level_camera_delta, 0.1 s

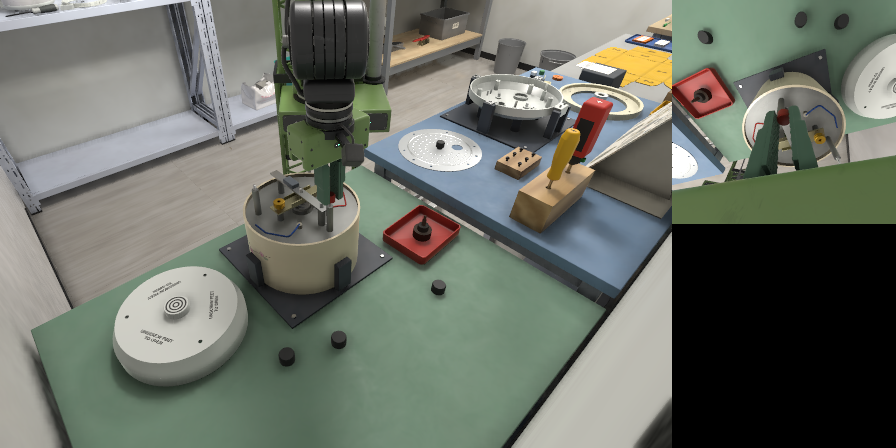R -8 391 506, 0 100 -1, -80 0 -61, 15. Base. Camera 585, 0 66 75, 100 0 0

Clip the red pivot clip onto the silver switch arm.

R487510527501494500485 B500500500
